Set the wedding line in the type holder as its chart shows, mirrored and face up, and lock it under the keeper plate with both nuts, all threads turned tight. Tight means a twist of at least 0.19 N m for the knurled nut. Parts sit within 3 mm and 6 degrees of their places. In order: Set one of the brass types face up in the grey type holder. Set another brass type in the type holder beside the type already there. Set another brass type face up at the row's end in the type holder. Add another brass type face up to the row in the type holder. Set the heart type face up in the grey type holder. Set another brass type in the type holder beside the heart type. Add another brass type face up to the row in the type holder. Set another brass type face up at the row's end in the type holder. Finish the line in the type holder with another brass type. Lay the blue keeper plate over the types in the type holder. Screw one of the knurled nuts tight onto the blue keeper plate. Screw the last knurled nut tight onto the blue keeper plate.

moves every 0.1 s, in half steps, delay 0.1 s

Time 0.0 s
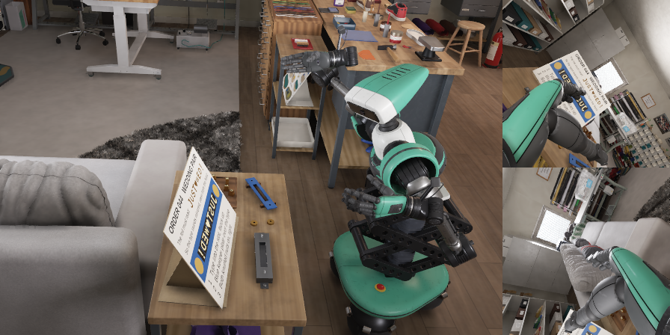C533 R551647660430493429430528566096t515488623i521606624m504606625r487607622l472604602e595691745 L590692529431488571572499569096t515512623i521394624m504394625r487393622l472396602e688763543

hold
R503492500 L503492500
R508476501e499486496 L506478500e483498499
R511458501500500503500e505472496 L506462500500500503500e473488500
R511446501e510458496 L507446502e475472498
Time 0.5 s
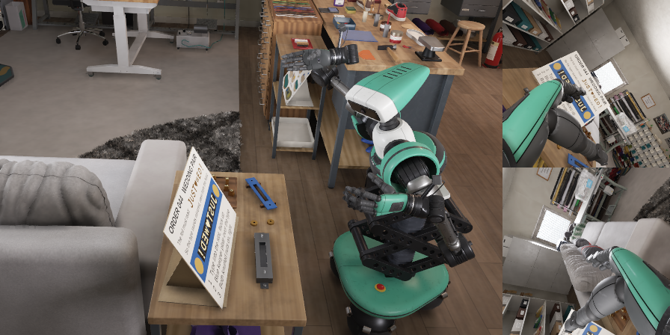C533 R551644661430493429430527566096t515488623i521606624m504606625r487607622l472604602e594690744 L590688529431488571572499569096t515512623i521394624m504394625r487393622l472396602e687762542

R506444500e509456495 L504442502e479462494
R500446500e512456495 L501446502e483458496
R497456500e514458501 L497456500500500500500e491460502
R498462501e515462502 L497460500e495460504
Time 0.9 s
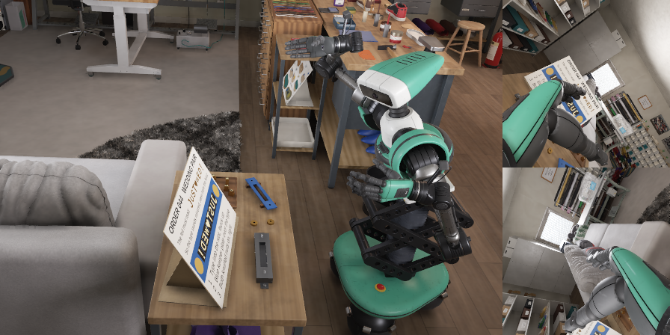C533 R553632661430492429430527566096t515488623i521606624m504606625r487607622l472604602e597681743 L591677530431487572572500569096t515512623i521394624m504394625r487393622l472396602e682755541

R500462500e515462502 L500460500e495460504
R497464500e513464502 L500462500e494462505
R494464500e511464501 L497462500e491462505
R494466500e510466499 L494464500500500497500e491462505
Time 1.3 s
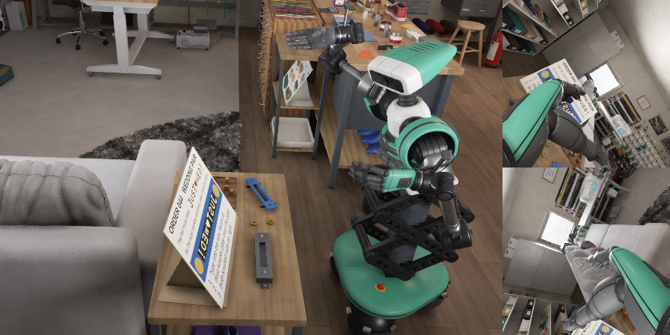C533 R552623661430492429430527566096t515488623i521606624m504606625r487607622l472604602e600672744 L591668530431487571572500569096t515512623i521394624m504394625r487393622l472396602e681747542

R494476500500500497500e511470501 L496474501e492466512
R494490500e507484502 L496488501500500497500e492480515
R494500500e500498500 L496500501e492496509
hold
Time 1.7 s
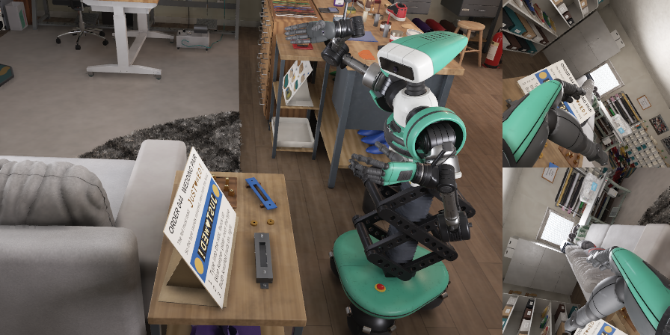C533 R551619660430493429430527566096t515488623i521606624m504606625r487607622l472604602e602666744 L590664530431488572572499569096t515512623i521394624m504394625r487393622l472396602e679740544

R497500500
hold
hold
L503496500 B501502500
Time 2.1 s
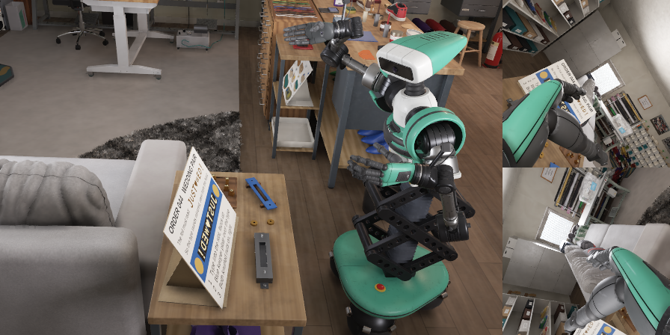C533 R550620660430493429431528566096t515488623i521606624m504606625r487607622l472604602e602667744 L589664530431488571572499569096t515512623i521394624m504394625r487393622l472396602e678741545

B503508500
B507517500
B511525501
B514533501
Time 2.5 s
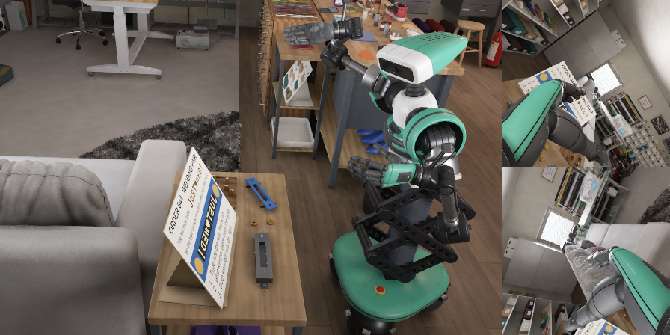C533 R549620657430493429430528566096t515488623i521606624m504606625r487607622l472604602e601667740 L588664525431489571572499569096t515512623i521394624m504394625r487393622l472396602e677740541

B516540501
B519547501
B522552501
B524557501
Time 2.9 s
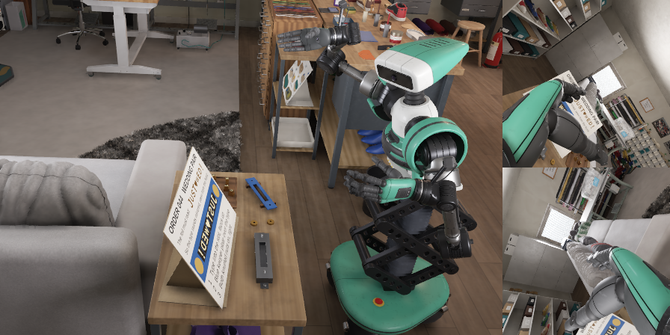C533 R543620637430493429430528566096t515488623i521606624m504606625r487607622l472604602e594667723 L582664506431489571572499570096t515512623i521394624m504394625r487393622l472396602e672740524

B526561501
B527564501
B528566501
B528566501
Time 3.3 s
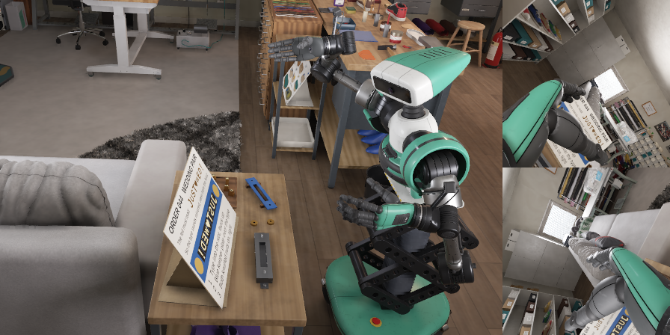C533 R533620609430493429430528566096t515488623i521606624m504606625r487607622l472604602e585667697 L573664479431489571572499570096t515512623i521394624m504394625r487393622l472396602e663740498

B527565501
B526564501
B525561501
B524557501
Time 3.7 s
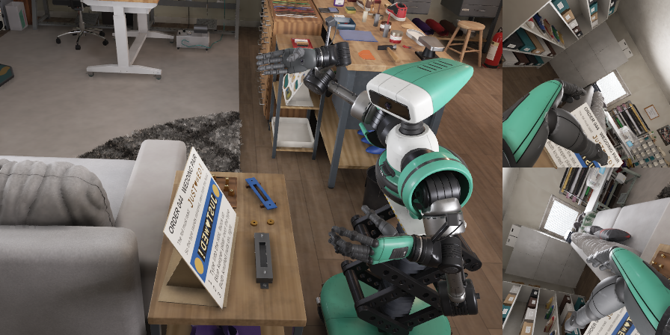C533 R524620581430493429430527566096t515488623i521606624m504606625r487607622l472604602e575667668 L564664450430488571571499570096t515512623i521394624m504394625r487393622l472396602e654740469

B522552502
B520546501
B517540501
B513533501
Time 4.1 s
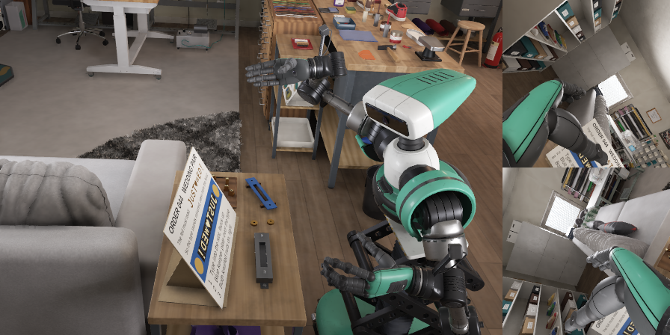C533 R516620558431493428430527566096t515488623i521606624m504606625r487607622l472604602e567667644 L557665428430488571571499570096t515512623i521394624m504394625r487393622l472396602e646740446

B510524500
L504496505 B507515500
B503508500
hold
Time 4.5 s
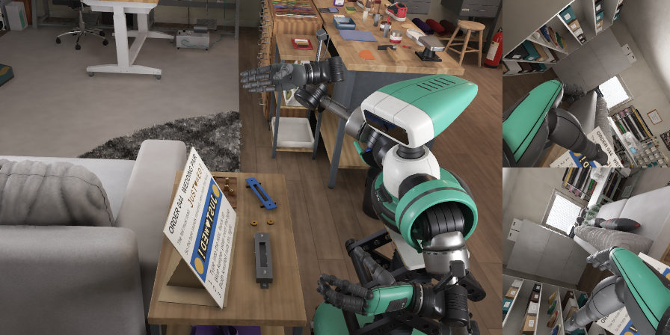C533 R513620548431493428430527565096t515488623i521606624m504606625r487607622l472604602e563667633 L554664418430488570571499570096t515512623i521394624m504394625r487393622l472396602e642740435

hold
hold
hold
hold
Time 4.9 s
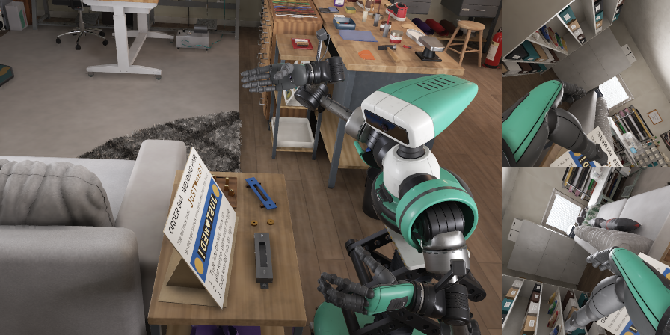C533 R513620549431493428430527565096t515488623i521606624m504606625r487607622l472604602e563667632 L554664418430488571571499570096t515512623i521394624m504394625r487393622l472396602e642740434

Ri499500500m500496500
Ri497500500m500476497r500484501l500495502
Ri496500500m501449480r500456492l502471507
Ri495500500m502445456r502438465l506442491
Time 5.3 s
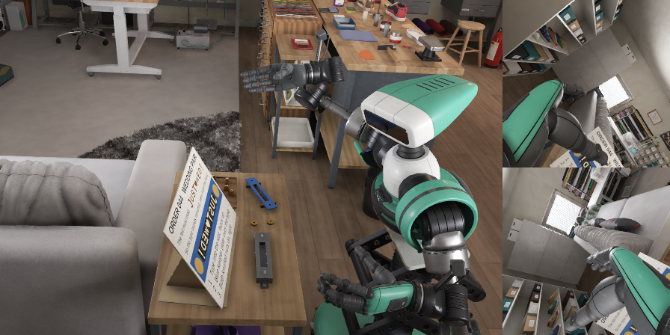C533 R513620549431493428430527565095t515488623i519606624m504591624r487597623l472601604e563667632 L554664418430488571571499570096t515512623i521394624m504394625r487393622l472396602e642740435

Rm502465456r503452448l507441463
Rm501488473r502478457l505467455
Rm501497492l501493466
Rm500499495r500500495l500500489
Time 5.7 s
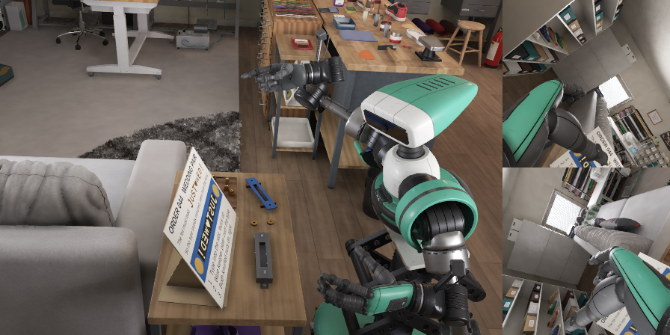C533 R513620549431493428430528565072t515488623i515605624m506544579r490540571l479538568e563667632 L554664418430488571571499570096t515512623i521394624m504394625r487393622l472396602e642740435

Rr500500498l501500498
Rr500500498l500500498
Rl500500498
Rr500500498l500500498
hold
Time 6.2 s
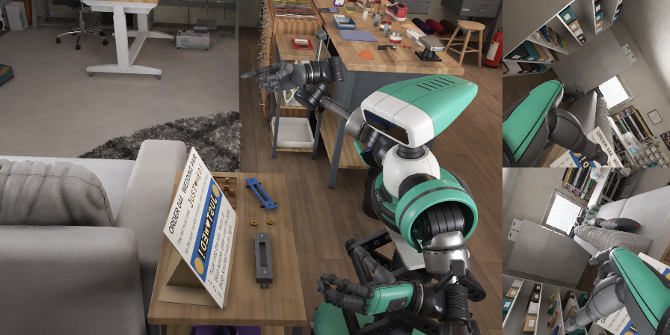C533 R513620549431493428430527565072t515488623i515605624m506544574r490539568l478539560e563667632 L554664418430488571571499570096t515512623i521394624m504394625r487393622l472396602e642740435

Rr500501499
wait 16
R502502496499496498500
R503508492498492494500
R504514489496488493500
R505518485496484490500
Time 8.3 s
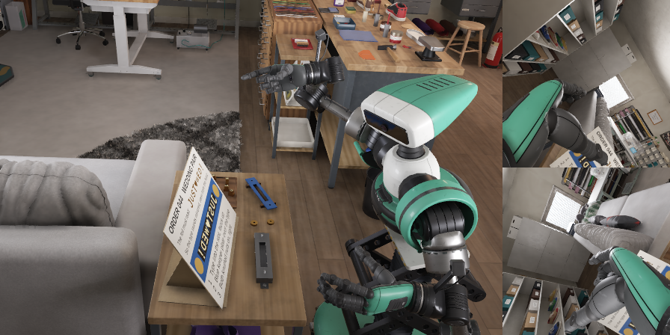C533 R514620548433494426428529563072t515488623i515605624m506544574r490540566l479539560e563668633 L554664418430488571571499570096t515512623i521394624m504394625r487393622l472396602e642740435

R508520479494478487500
R514522477491474484500
R519524473487470482500e504520510
R527524471484466479500e506524516
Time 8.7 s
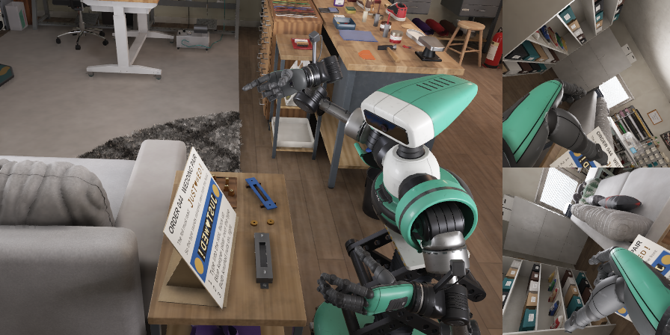C533 R516625543444496417423539550072t515488623i515605624m506544574r490540566l479539560e563671634 L554664418430488571571499570096t515512623i521394624m504394625r487393622l472396602e642740435

R535522470482462476500e507526517
R542516472478458474500e508528515
R548510476473456473500e508534515
R555502481469456471500e510536518
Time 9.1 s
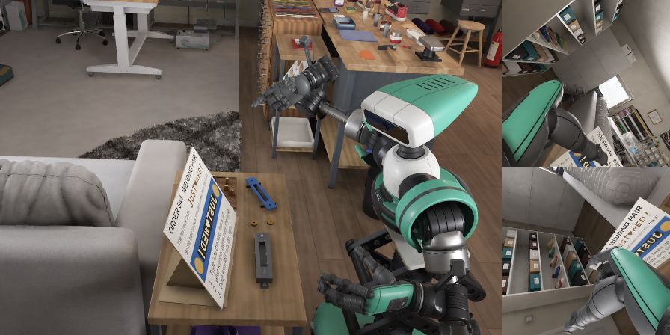C533 R523629536467490406421557522072t515488623i515605624m506544574r490540566l479539560e564676637 L554664418430488571571499570096t515512623i521394624m504394625r487393622l472396602e642740435

R560492487464454471500e513538518
R564480494458454468500e514540519
R565470507454454466500e517540520
R562458520451456463500e520540520
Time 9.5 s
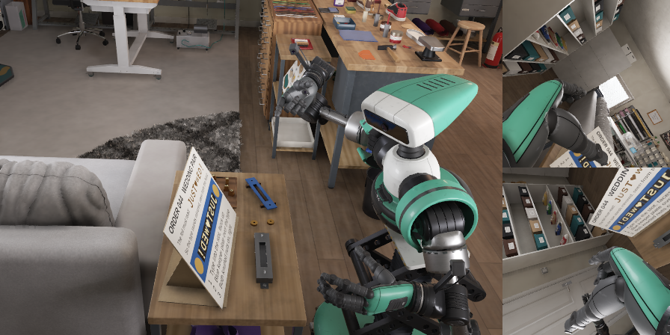C533 R537627533494469405435573481072t515488623i515605624m506544574r490540566l479539560e567684640 L554664418430488571571499570096t515512623i521394624m504394625r487393622l472396602e642740435

R554446535446458460500e523538520
R546436550442460458500e526538520
R534432563439462455500e527536519
R518428575438466451500e528534520
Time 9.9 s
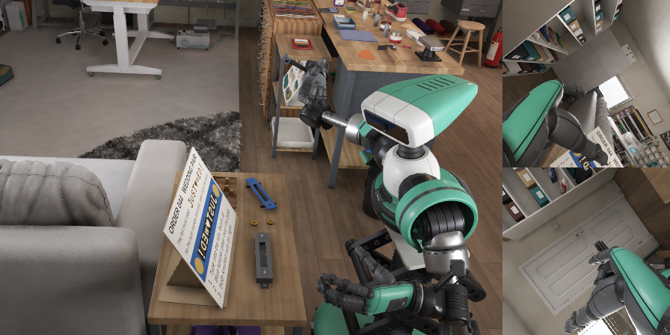C533 R549616540506435424469571437072t515488623i515605624m506544574r490540566l479539560e572692645 L554664418430488571571499570096t515512623i521394624m504394625r487393622l472396602e642740435

R500432588437470446500e530534519
R482440595436476445500e531534518
R466450601437480441500e534530518
R449464603440482438500e534528518
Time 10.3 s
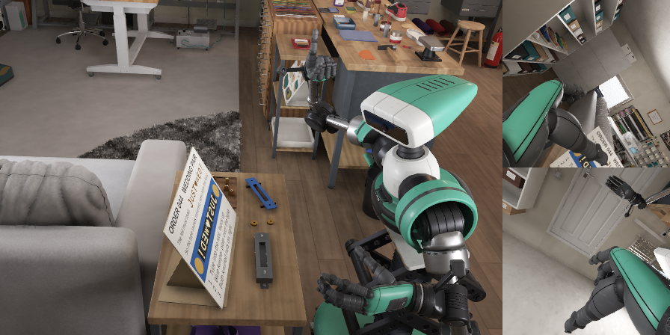C533 R550600559488409461507538408072t515488623i515605624m506544574r490540566l479539560e579698649 L554664418430488571571499570096t515512623i521394624m504394625r487393622l472396602e642740434

R437482601443486435500e536522517
R426502594445490431500
R424522586451492429500e536516517
R423542576455492428500
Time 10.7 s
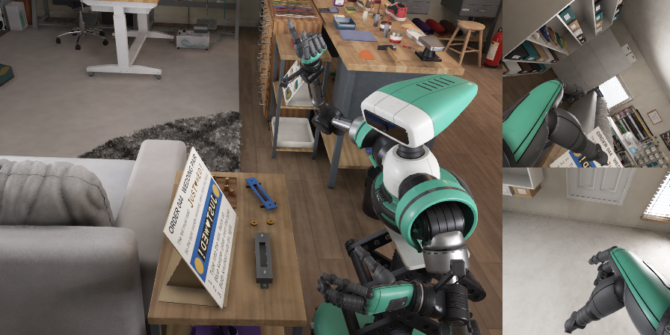C533 R536596581448415496525489404072t515488623i515605624m506544574r490540566l479539560e587702653 L554664418430488571571499570096t515512623i521394624m504394625r487393622l472396602e642740435

R424562562461494425500e534508515
R430578548465494424500e533502513
R441592533472494423500e533500513
R455602521478494423500e532496512
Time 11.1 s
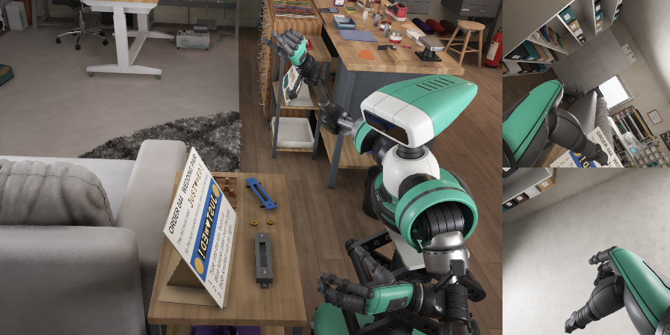C533 R519610596412455512513451414072t515488623i515605624m506544574r490540566l479539560e595703657 L554664418430488571571499570096t515512623i521394624m504394625r487393622l472396602e642740434

R468606509484494427500e529492512
R482610500488492428500
R495612494493492432500
R506612489499492435500e526484512
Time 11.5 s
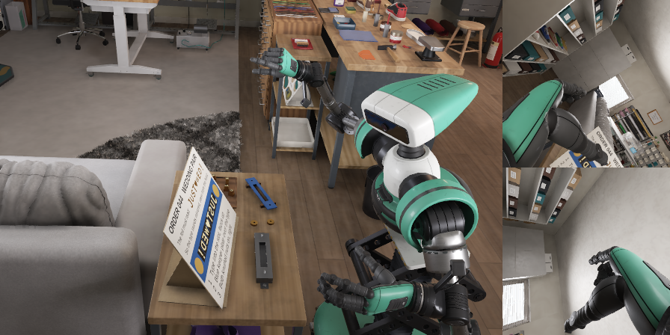C533 R511634598401508510487439422072t515488623i515605624m506544574r490540566l479539560e601702659 L554664418430488571571499570096t515512623i521394624m504394625r487393622l472396602e643740435

R511612488504490438500e527478513
R515610490510488441500e523476511
R517606493513488446500e518476508
R519598494516486451500e514476507
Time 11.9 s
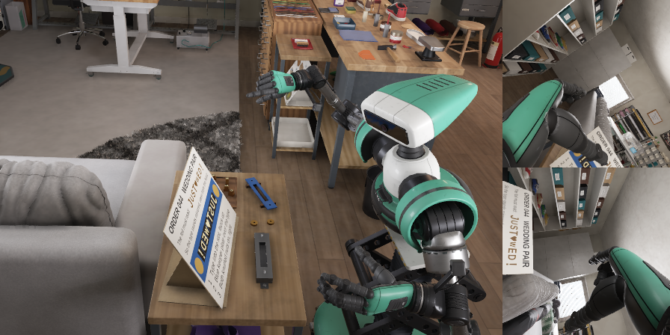C533 R513660596414551504467451419072t515488623i515605624m506544574r490540566l479539560e606700661 L554664418430488571571499570096t515512623i521394624m504394625r487393622l472396602e642740434

R520586496517484459500e514476507
R521574497514484464500e510480505
R521562497510484470500e510480505
R521550497509486474500e505480503
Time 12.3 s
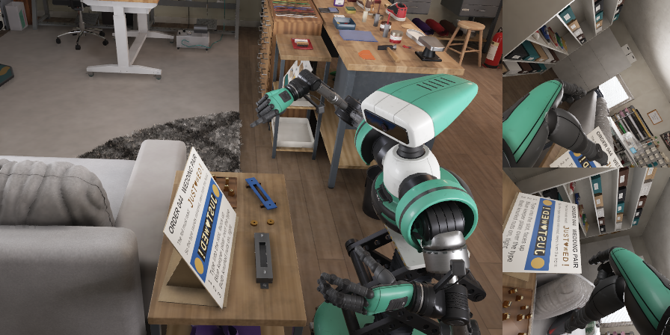C533 R518680594433574503464471411072t515488623i515605624m506544574r490540566l479539560e609696662 L554664418430488571571499570096t515512623i521394624m504394625r487393622l472396602e642740435

R519540497507488478500e503484503
R516530497505490482500e503486503
R514522498505492488500e501492502
R510512499502494493500e503492500
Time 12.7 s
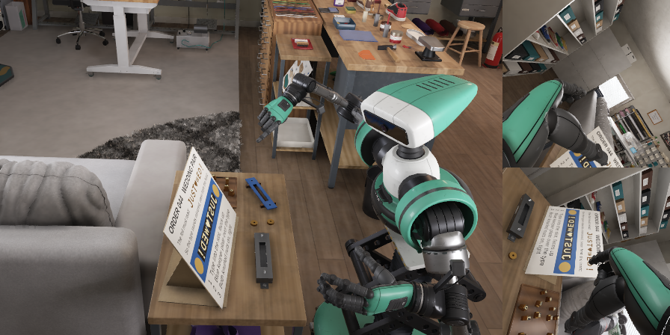C533 R522690594446584501469481407072t515488623i515605624m506544574r490540566l479539560e610693663 L554664418430488571571499570096t515512623i521394624m504394625r487393622l472396602e642740434

Re499500498
hold
R500500500
hold
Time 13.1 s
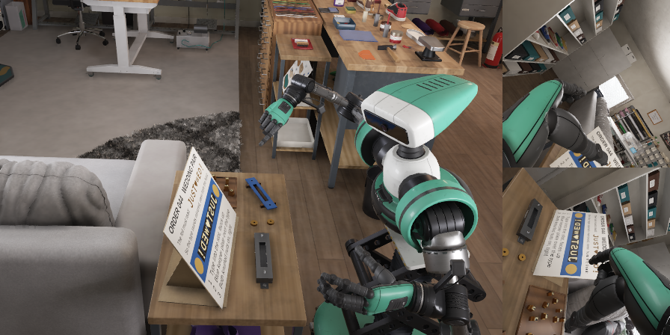C533 R524692593449586500471483406072t515488623i515605624m506544574r490540566l479539560e610693663 L554664418430488571571499570096t515512623i521394624m504394625r487393622l472396602e642740435

hold
hold
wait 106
R497502500502500499500t500501501i500494502
R494506500t500507502i500487502
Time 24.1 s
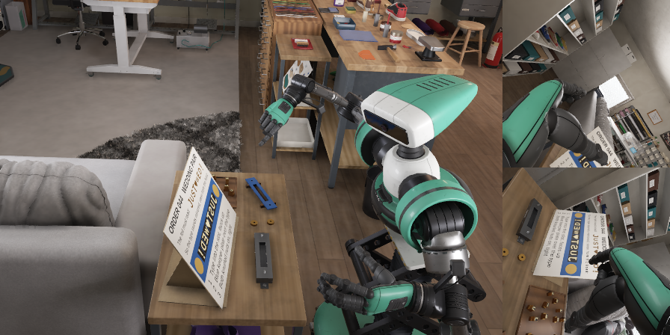C533 R524692593449586500471483406072t515488623i515605624m506544574r490540566l479539560e610693663 L554664418430488571571499570096t515512623i521394624m504394625r487393622l472396602e642740435

R487516501t500512501i500484501
R479528500503500500500t500512501i500488500
R469538501504500499500t500510500i500490500
R463546500504500499500t500510500i500489500
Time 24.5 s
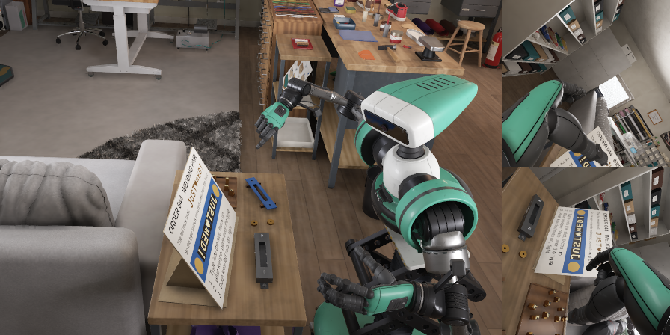C533 R520696594450586502471485406051t515500625i515588625m506544574r490540566l479539560e610691663 L554664418430488571571499570096t515512623i521394624m504394625r487393622l472396602e642740435

R460550500504500499500t500511500i500489500
R460550500507500499500t500510500i500489500
R460548500t500509500i500488500
R460548500504500499500t500509500i500487500
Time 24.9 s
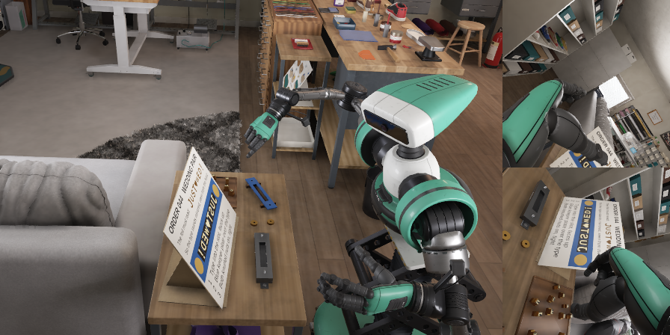C533 R512707594451587506470490405032t515512625i515575626m506544574r490540566l479539560e608681663 L554664418430488570571499570096t515512623i521394624m504394625r487393622l472396602e642740435

R459550502504500499500t500509500i500494500
R457548500506500500500t500510500i500494500
R460550500506500500500t500511500
R460550500504500499500t500504499i500493499
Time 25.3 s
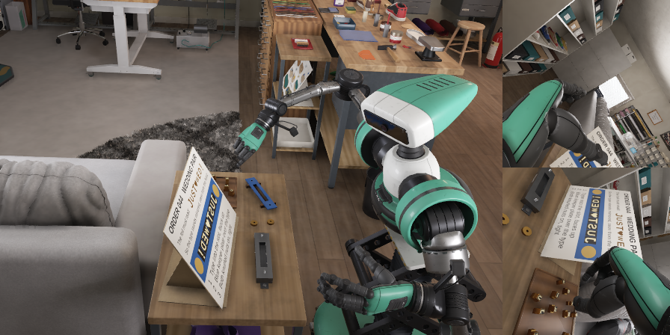C533 R503717594452587509470494405016t515523625i515565626m506544574r490540566l479539560e602668660 L554664418430488570571499570096t515512623i521394624m504394625r487393622l472396602e642740435

R460548500504500499500t502517495i503481494m500500498r500500497l500501498
R459548502506500500500t500504500i500500499m500500501r500500499l500501500
R459548502506500500500t501508498i501495498m500500499r500500499l500500499
R460550500504500499500t499494502i498511503m500500501r500500501l500500501
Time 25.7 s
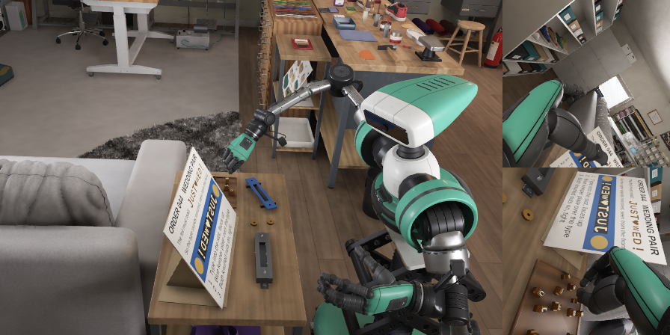C533 R494728595453588512470498405000t516535623i517555623m506544574r490540565l478539559e592663654 L554664418430488570571499570096t515512623i521394624m504394625r487393622l472396602e642740435

R466550501504500499500t499497501i499506502r500500501
R472550501
R482544500501500502500l501500500
R492538499
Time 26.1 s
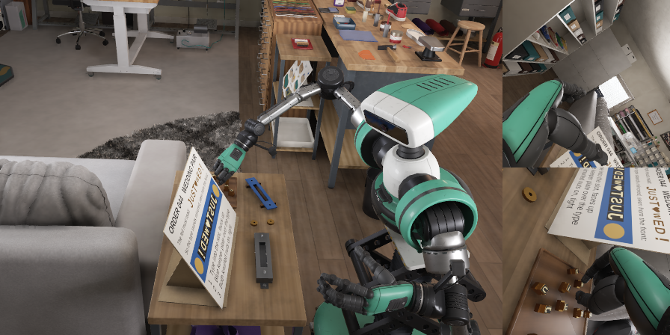C533 R487739595454588515470500405006t515531624i516561625m506544574r490540566l478539560e582664650 L554664418430489570571499570096t515512623i521394624m504394625r487393622l472396602e642740435

R497524500501500502500
R500514500
hold
hold
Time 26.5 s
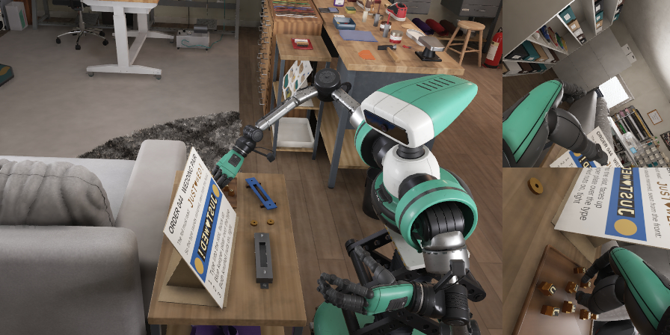C533 R486744595454587515470501405006t515531624i516561625m506544574r490540566l479539559e580665648 L554664418430488571571499570096t515512623i521394624m504394625r487393622l472396602e642740435

hold
R497498503498500491500t500499500i499502500
R493496504495500483500
R483494507488500462500
R474492507484500445500i500501500
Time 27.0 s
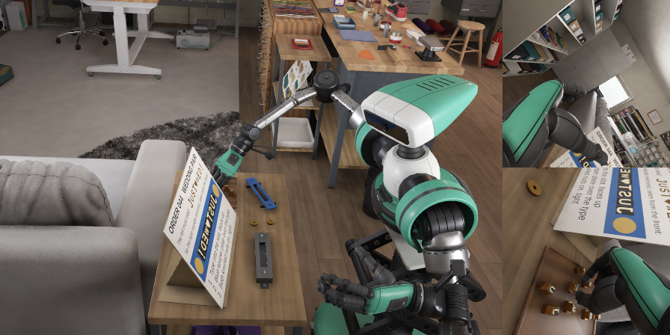C533 R486744595459590514470501405007t515531624i515562625m506544574r490540566l479539559e579667648 L554664418430488571571499570096t515512623i521394624m504394625r487393622l472396602e642740435

R471498504482500444500
R477504501485500455500
R487508501490500474500
R496506501496500490500
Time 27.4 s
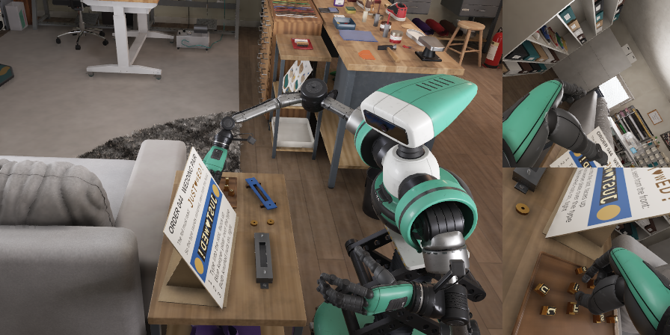C533 R482744596495600502471500404008t515530624i515563625m506544574r490540566l479539559e566673638 L554664418430489570571499570096t515512623i521394624m504394625r487393622l472396602e642740435

hold
hold
R500500500500500500500
hold
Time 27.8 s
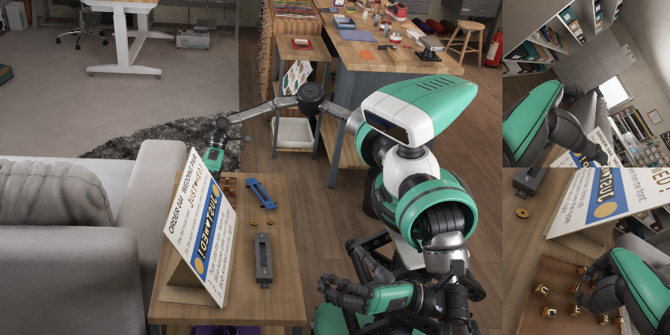C533 R482745596500600500471500404008t515530624i515563625m506544574r490540566l479539559e564674636 L554664418430488571571499570096t515512623i521394624m504394625r487393622l472396602e642740435

hold
hold
R499500498
R500506497
R500514497
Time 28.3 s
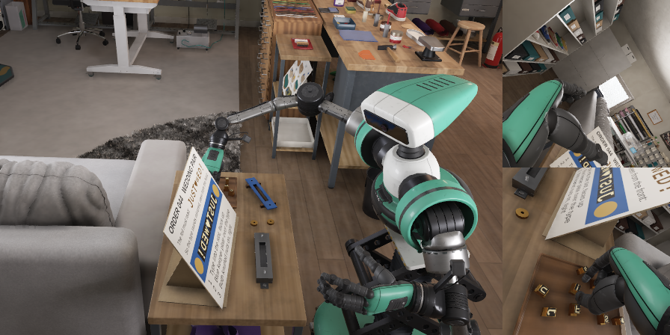C533 R481745595500600500471500404008t515530624i515563625m506544574r490540566l479539559e564675636 L554664418430488571571499570096t515512623i521394624m504394625r487393622l472396602e642740435

R499522498
R500524500
R500518500
R502508499t500503500i500498500
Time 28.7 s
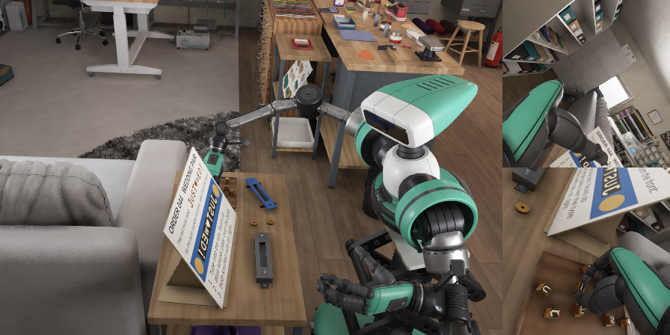C533 R481750595500600500471500404008t515530624i515563625m506544574r490540566l479539559e563676635 L554664418430488571571499570096t515512623i521394624m504394625r487393622l472396602e642740435

R502504499t500505500i500495500
Rt500505500
Rt500505500i500495500
Rt500503499i500497499
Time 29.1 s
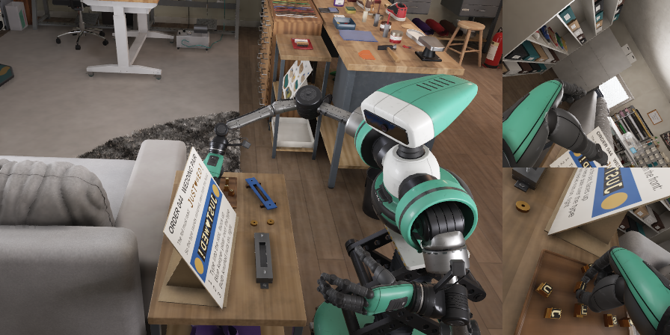C533 R481750595500600500471500404003t515534625i515560626m506544574r490540566l479539559e563677635 L554664418430488571571499570096t515512623i521394624m504394625r487393622l472396602e642740435

Rt501504498i501496498m500500497r500500498l500500498
R500498500r500500497
R500494500m500500497l500500497
R500488500t500504499m500500497r500500497
R500476500
